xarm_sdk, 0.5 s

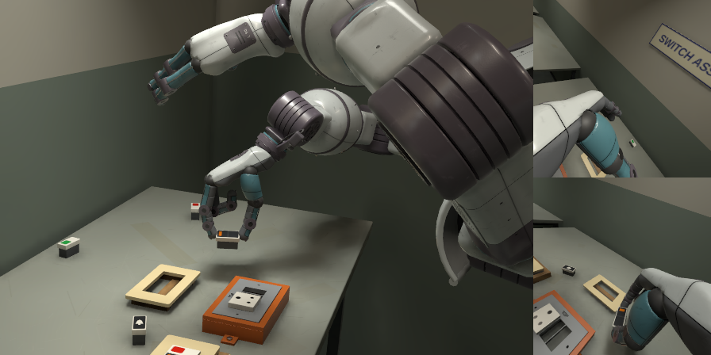R 619 193 956, -11 18 -98, 85 52 0, 23, tips 21 28 153, 22 87 155, 9 55 78. L 614 317 1264, 72 -43 -55, -34 -90 26, 119, tips 21 14 152, 30 -130 154, 6 -130 154. Base. Camera -47 1185 1420, 49 -82 -28, -85 -53 7
right.set_servo_cartesian([618.6, 193.4, 956.3, -180.0, -12.2, 121.4])
right.set_gripper_position(162)
right.move_thumb(21.4, 27.9, 152.8)
right.move_index(22.3, 86.6, 154.5)
right.move_middle(8.9, 55.5, 78.2)
left.set_servo_cartesian([613.8, 317.0, 1264.3, 154.4, -52.7, 0.2])
left.set_gripper_position(850)
left.move_thumb(21.4, 13.5, 151.9)
left.move_index(29.9, -129.6, 153.6)
left.move_middle(5.8, -130.1, 154.5)
base.move(0.0, 0.0, 0.0)

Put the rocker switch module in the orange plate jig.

right.set_servo_cartesian([533.8, 252.1, 954.0, -179.6, -28.6, 106.9])
right.set_gripper_position(54)
right.move_thumb(24.2, 55.8, 145.3)
right.move_index(26.8, 58.2, 146.3)
right.move_middle(8.9, 55.5, 78.1)
left.set_servo_cartesian([613.9, 317.3, 1264.0, 154.3, -52.7, 0.2])
